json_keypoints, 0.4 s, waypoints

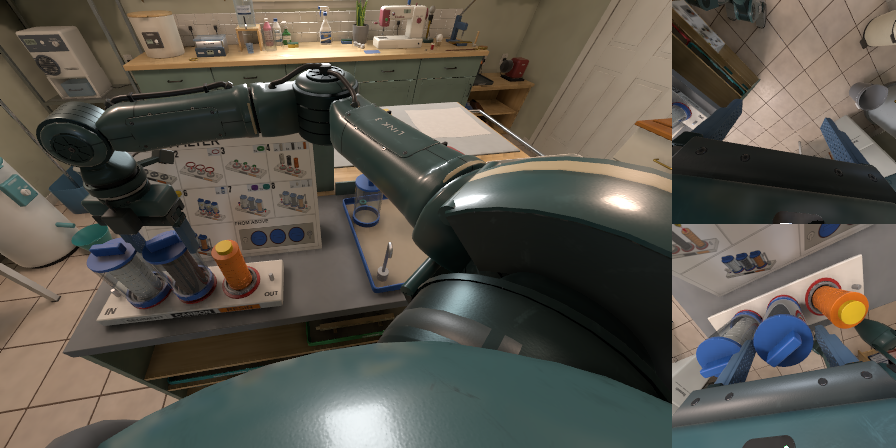R 506 -44 1053, 0 0 -100, -71 -70 0, 84. L 330 419 1206, 0 0 -100, 0 100 0, 110. Base. Head -45 46. Camera 87 -57 1403, 49 -49 -72, -71 -71 0
{"right": {"points": [506.0, -44.1, 1173.0, 543.3, -7.9, 1053.1, 469.3, -80.3, 1052.9]}, "left": {"points": [330.0, 419.1, 1326.3, 329.9, 484.0, 1206.3, 330.1, 354.0, 1206.3]}, "base": [0.0, 0.0, 0.000], "head": [-0.784, 0.798]}

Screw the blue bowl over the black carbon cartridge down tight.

{"right": {"points": [506.6, -44.1, 1173.3, 502.0, 7.8, 1053.5, 510.9, -95.4, 1053.2]}, "left": {"points": [330.0, 418.9, 1326.2, 330.0, 483.9, 1206.2, 330.2, 353.9, 1206.3]}, "head": [-0.782, 0.798]}
